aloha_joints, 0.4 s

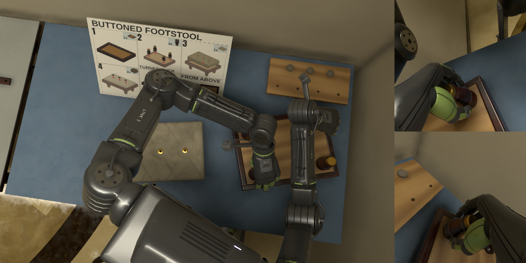R joints 36 3 -36 81 -15 -106 81, 549 -141 83, 1 0 -100, 56 -83 1, 42, tips 14 19 124, 22 75 126, 4 75 126, -12 69 122, -28 70 109. L joints 60 16 -87 97 92 -68 -59, 294 -65 81, 0 1 -100, 69 73 0, 43, tips 15 -18 125, 21 -76 126, 3 -76 125, -12 -70 122, -28 -71 109. Torso joints 452. Base. Camera 129 47 1236, 15 10 -98, 55 -83 0
[1.045, 0.272, -1.512, 1.690, 1.599, -1.180, -1.032, 0.45, 0.015, -0.018, 0.125, 0.021, -0.076, 0.126, 0.003, -0.076, 0.125, -0.012, -0.070, 0.122, -0.028, -0.071, 0.109, 0.633, 0.060, -0.629, 1.407, -0.266, -1.845, 1.420, 0.43, 0.014, 0.019, 0.124, 0.022, 0.075, 0.126, 0.004, 0.075, 0.126, -0.012, 0.069, 0.122, -0.028, 0.070, 0.109, 0.452, 0.000, 0.000, 0.000]

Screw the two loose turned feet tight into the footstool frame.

[0.875, 0.391, -1.411, 1.935, 1.110, -1.060, -0.301, 0.56, 0.015, -0.012, 0.125, 0.021, -0.080, 0.126, 0.003, -0.080, 0.125, -0.012, -0.081, 0.122, -0.028, -0.083, 0.109, 0.568, 0.262, -0.666, 1.617, 0.006, -1.561, 0.977, 0.55, 0.015, 0.013, 0.124, 0.021, 0.081, 0.126, 0.004, 0.081, 0.126, -0.012, 0.082, 0.122, -0.027, 0.082, 0.109, 0.452, 0.000, 0.000, 0.000]
